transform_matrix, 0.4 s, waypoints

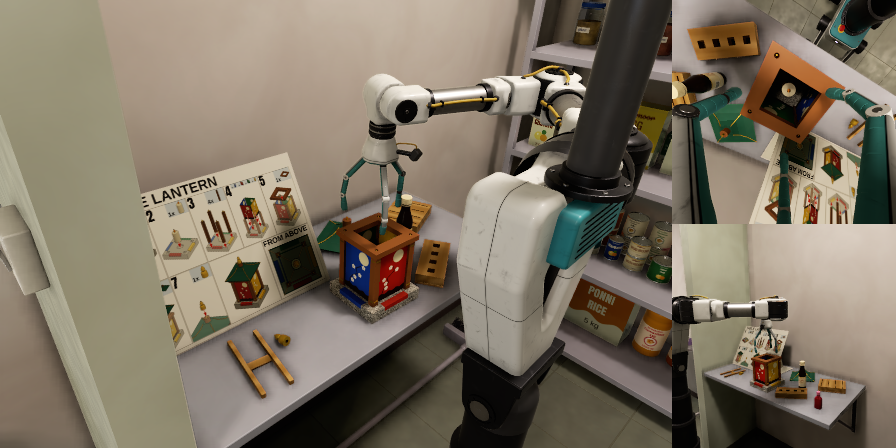R 492 -236 243, 5 -2 -100, 7 100 -1, 142, tips 0 -78 200, 66 38 199, -68 39 200. Base. Camera -193 528 808, 63 -59 -50, -68 -74 1
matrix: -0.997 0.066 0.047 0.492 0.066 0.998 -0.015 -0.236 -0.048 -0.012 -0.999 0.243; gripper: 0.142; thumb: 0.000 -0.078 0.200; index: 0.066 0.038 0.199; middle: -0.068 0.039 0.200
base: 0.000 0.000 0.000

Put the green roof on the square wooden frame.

matrix: -0.993 0.049 0.106 0.580 0.048 0.999 -0.007 -0.288 -0.106 -0.002 -0.994 0.246; gripper: 0.106; thumb: 0.000 -0.059 0.200; index: 0.048 0.028 0.199; middle: -0.052 0.030 0.200
